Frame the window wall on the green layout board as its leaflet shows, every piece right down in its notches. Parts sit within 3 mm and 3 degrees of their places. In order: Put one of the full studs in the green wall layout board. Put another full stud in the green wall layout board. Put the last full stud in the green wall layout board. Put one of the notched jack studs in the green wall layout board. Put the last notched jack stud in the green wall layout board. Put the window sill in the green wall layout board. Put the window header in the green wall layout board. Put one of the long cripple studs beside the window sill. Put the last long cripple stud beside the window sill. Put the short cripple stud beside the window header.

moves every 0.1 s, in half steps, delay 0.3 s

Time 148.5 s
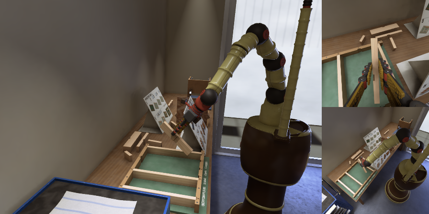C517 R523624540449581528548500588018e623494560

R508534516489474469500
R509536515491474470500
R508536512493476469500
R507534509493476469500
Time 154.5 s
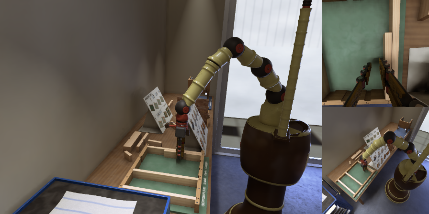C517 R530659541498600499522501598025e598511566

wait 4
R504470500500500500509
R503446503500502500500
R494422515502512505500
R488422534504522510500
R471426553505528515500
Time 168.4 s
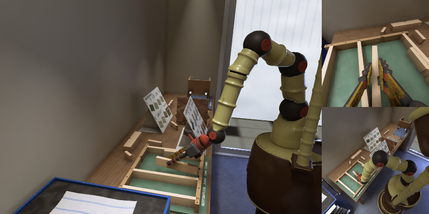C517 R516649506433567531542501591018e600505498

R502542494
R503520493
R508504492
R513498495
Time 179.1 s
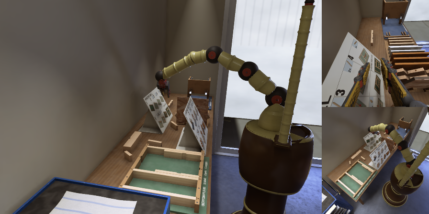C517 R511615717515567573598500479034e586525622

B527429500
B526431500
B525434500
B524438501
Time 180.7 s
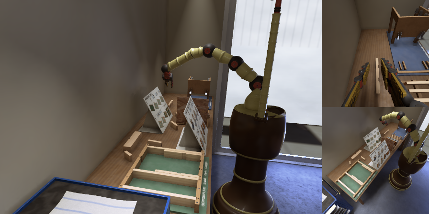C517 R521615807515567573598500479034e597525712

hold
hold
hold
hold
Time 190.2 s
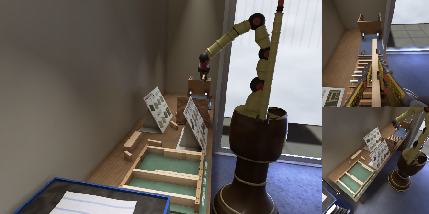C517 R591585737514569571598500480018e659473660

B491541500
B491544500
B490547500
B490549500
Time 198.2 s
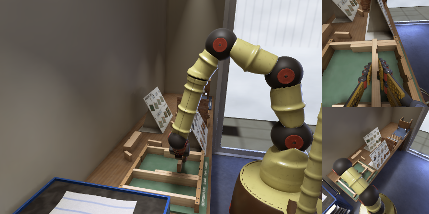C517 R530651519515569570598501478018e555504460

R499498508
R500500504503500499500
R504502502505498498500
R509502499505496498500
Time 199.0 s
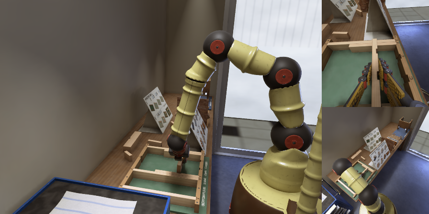C517 R530653520516569571597501477018e553506461

R498506499
R498504499
R501502498
hold
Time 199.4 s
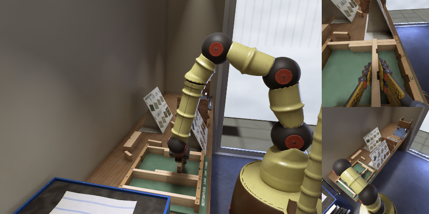C517 R530654520516567573597501477018e552508460

hold
hold
R502510501
R502524501
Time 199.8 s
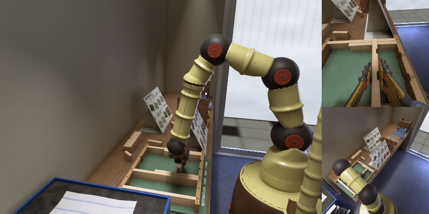C517 R530655519516567573597501477018e550509460

R502532501
R502528501
R504516500
R507506499
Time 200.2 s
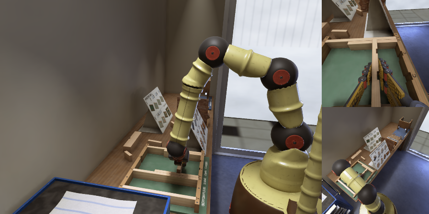C517 R530658519517567573597501477018e549511460

hold
R504500500
R502502501
R499504502500500500512
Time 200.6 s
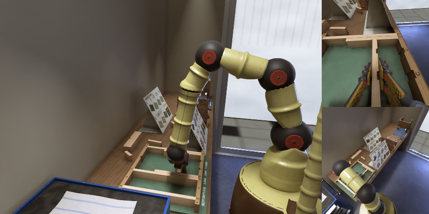C517 R530662519516567573597501477018e547515461

hold
hold
R502498501
hold
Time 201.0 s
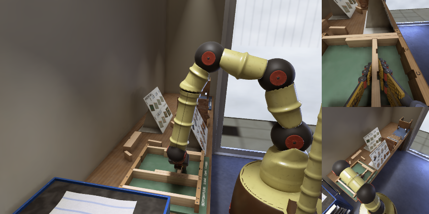C517 R530663519516566573597501477018e546516461

hold
hold
R502496501
hold
hold
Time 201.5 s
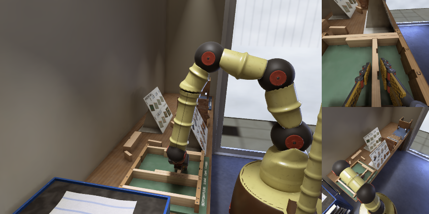C517 R530663519516567573597501477030e546516461

hold
R504472502500500500535
R504446502
R498422506
R490418513
R466424535
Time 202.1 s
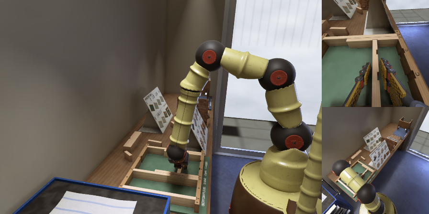C517 R530660519516567573597501478030e547515461

R442440556
R427456571503498499500
R423466574
R423472574
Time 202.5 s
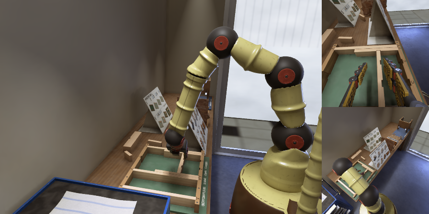C517 R525644524516567573597501478056e555503460

R422474573
R422478573
R421482575
R421484575502498501500
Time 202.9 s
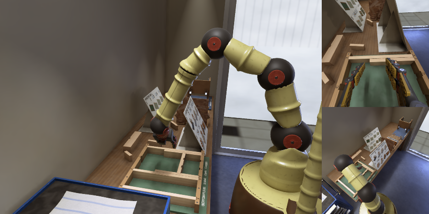C517 R509639538516566573598500478065e552504466

R421488575
R421490575502498501500
R421492575
R421494575502496501500
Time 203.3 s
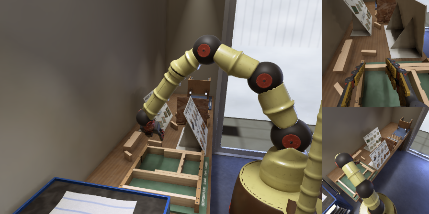C517 R492636553516566573598500478065e546510473

R421496575
R421500575
R422506573
R428514569
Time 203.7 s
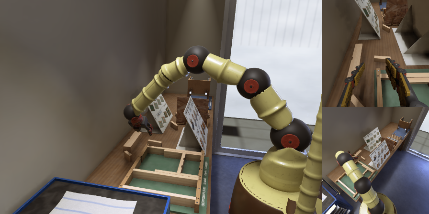C517 R473635570516566573598499479065e536523482

R435520562
R454522543504496502500
R475522524
R491512507
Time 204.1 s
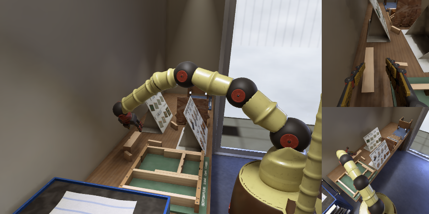C517 R459637583516567573598499479065e530536488

hold
R501498498
R503500499500500500500
hold
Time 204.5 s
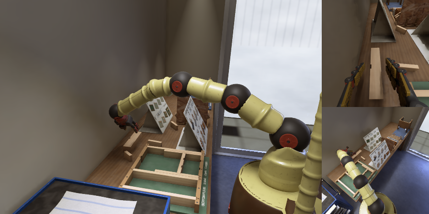C517 R453641588515566574598500481065e526547491

hold
R506516518
R509536534499502502500
R512558540
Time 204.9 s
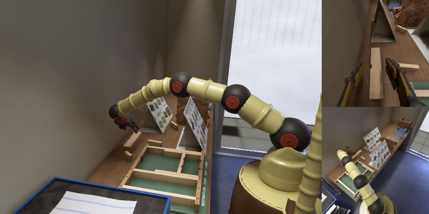C517 R453641588515566574598500481065e526547491

R509562530
R507560514500500500500
R505552504
R503546499
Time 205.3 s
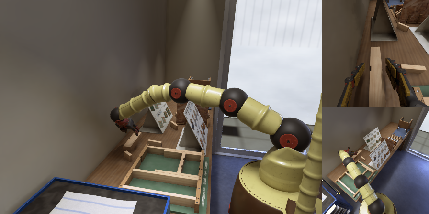C517 R454652594515566573598500479065e525558495

R503542499
R503532499
R504520500
hold
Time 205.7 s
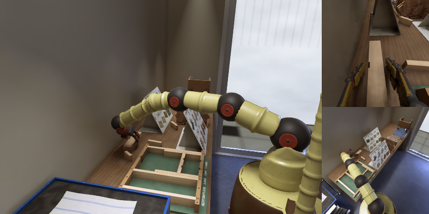C517 R454663595516566573598500479065e524567497

R503498497
hold
R503498497500500500473
hold
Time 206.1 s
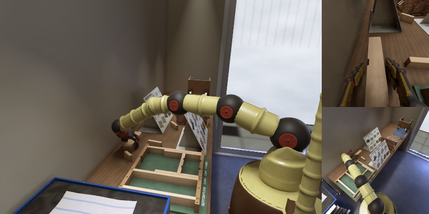C517 R455666595515566573598500479065e524569497

hold
hold
hold
hold
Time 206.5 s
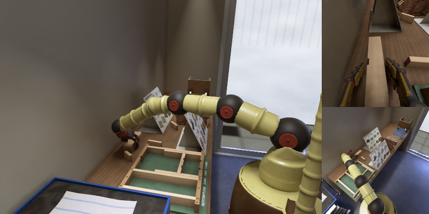C517 R455666595516566573598500479064e524569497

hold
hold
hold
hold
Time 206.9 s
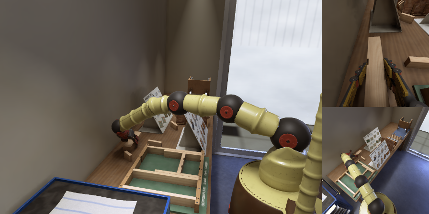C517 R455666595515566573598500479049e524569497

hold
hold
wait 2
R503494497
hold
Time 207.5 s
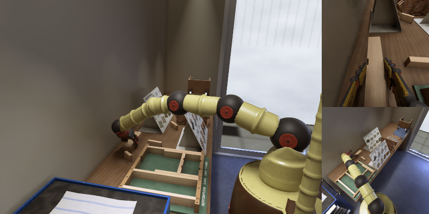C517 R455666595516566573598500479049e524569497

hold
R503470497
R503444497
R504414495
R510408487
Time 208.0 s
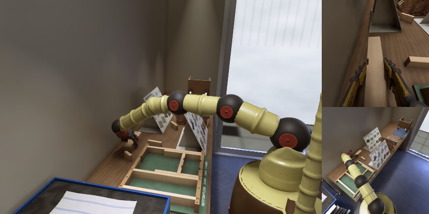C517 R455666595516566573598500479049e524569497

R523416460
R537434431
R549452410498502499500
R554462403
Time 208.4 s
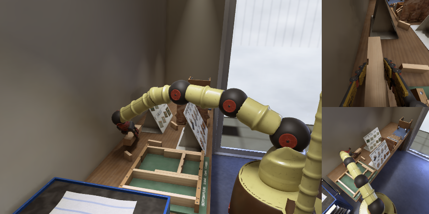C517 R456650594515566573598500480049e526557495

R556472402
R556480402
R556484402
R556488402498502499500
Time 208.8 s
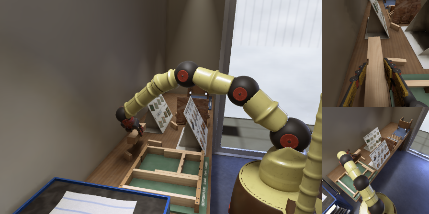C517 R465642576515567573598501480049e531535487

R556492402
R556496402
R557500400
R558506403
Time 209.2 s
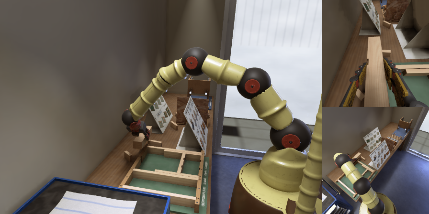C517 R477639556515567573598501479049e536521476

R553516409
R546524422
R534528445496502498500
R519526469
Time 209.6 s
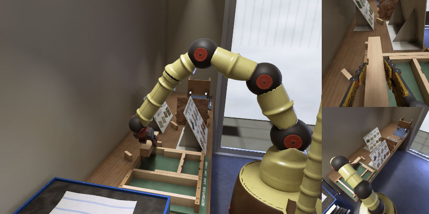C517 R488640537515567573598501479049e541513466

R510518487
hold
hold
hold
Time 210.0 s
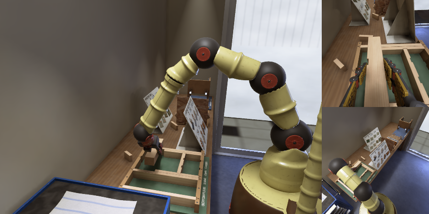C517 R494646527516568572598499478049e541512461

hold
hold
R503498503
hold
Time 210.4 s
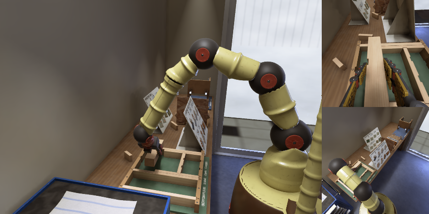C517 R494646526516568572598499478049e541513461

hold
hold
hold
R502500501502500501500
R502504501
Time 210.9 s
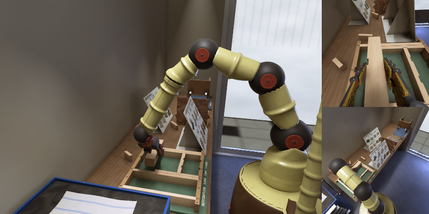C517 R494647527516568572598499478049e541513461

R502508501
R502508501500502500500
R504508502
R504508502
R502508501499500502500
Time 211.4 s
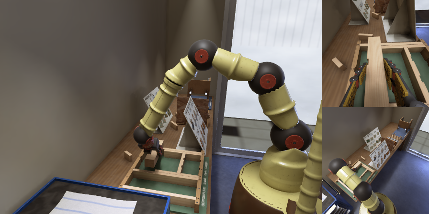C517 R494648527516567572598500478049e540514461

R502508501
R501508503
R504504506
R506500507
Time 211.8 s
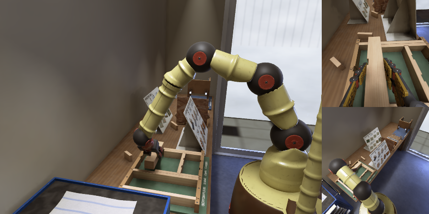C517 R494650527517568572597500477049e539516462

R505500504502500501500
R504506502505500498500
R502510501505500498500
R503510499504500500500
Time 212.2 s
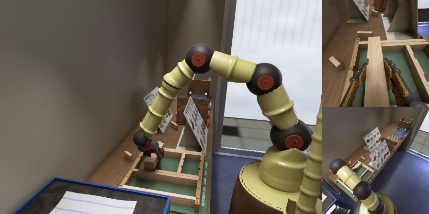C517 R494652528517568571597500477049e538517462

R503508499
R503504497
hold
hold
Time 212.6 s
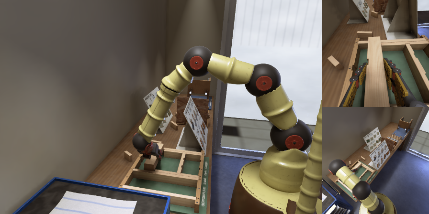C517 R494654527518566573597500477049e536520462

R502498501
R502510501
R502522501
R502528501
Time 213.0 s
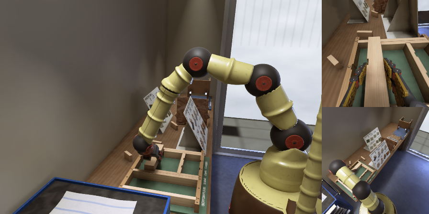C517 R494655527517565574597500477049e536521462

R503526499
R507516499
R512506498
Re491500505
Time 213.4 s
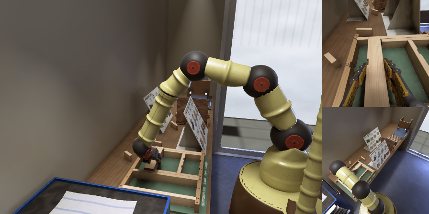C517 R493660527517565574597500477049e534524462

hold
R502500501
R500504500500500500512
R500500500
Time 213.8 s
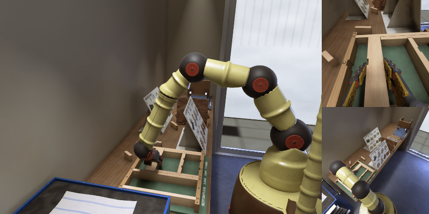C517 R495662527517565574597501477049e533525463

hold
hold
hold
hold
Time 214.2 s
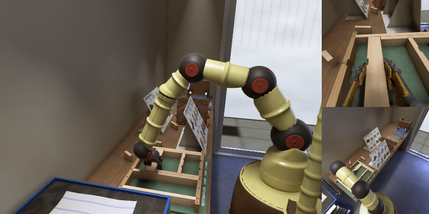C517 R495663527517565574597500477049e533526463

hold
hold
hold
hold
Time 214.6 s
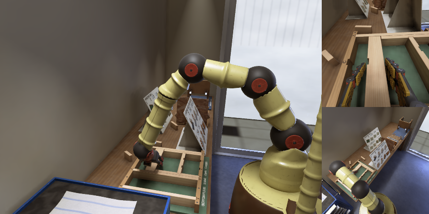C517 R494663527517565574597500477061e533526463

R502470501500500500477
R502444501498500499500
R502424501496496500500
R504428502491490501500
R499436502484482498500
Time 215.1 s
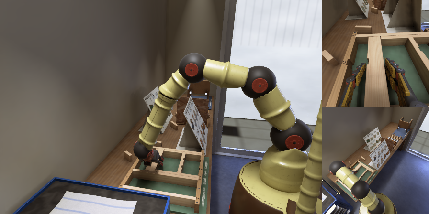C517 R494662527517565574597500477061e533525463

R493446501477474497500
R486450503476470496500
R483454504474470494500
R479456504474470494500
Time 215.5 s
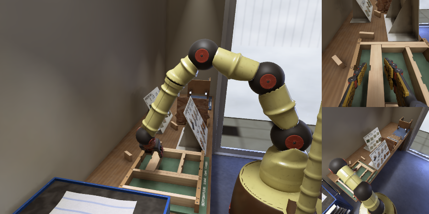C517 R494648527512570570599499484051e542512462

R474458504475468492500
R471460507478468491500
R466464508479468489500
R467474506480468490500
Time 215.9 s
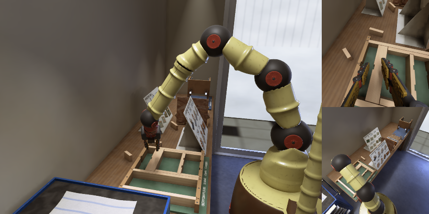C517 R490639527501581559600494506038e551501464

R471482507482470490500
R481492505488478493500
R490500502492484494500
hold
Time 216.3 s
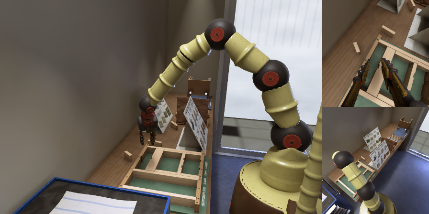C517 R482632528495590544594489532038e555496468

R502498501
hold
hold
hold
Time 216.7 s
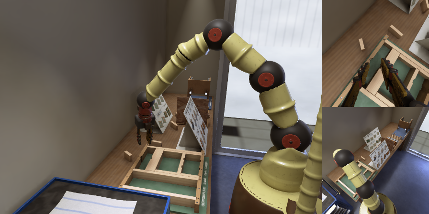C517 R480632529494592539590488542038e554496469

B501497500
B502490500
B503482500
B504474500
B506467500
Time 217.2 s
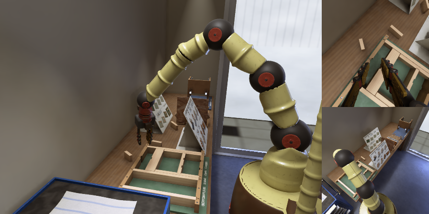C517 R480632529494592539590488542038e554496470

B508460500
B509453500
B509447500
B510441500
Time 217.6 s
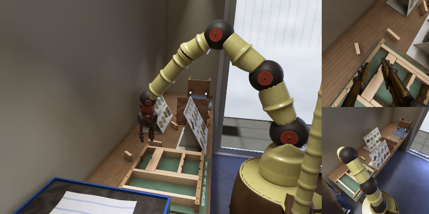C517 R484632540494592539590488542038e558497483

B511437500
B512433500
B513429499
B514426499
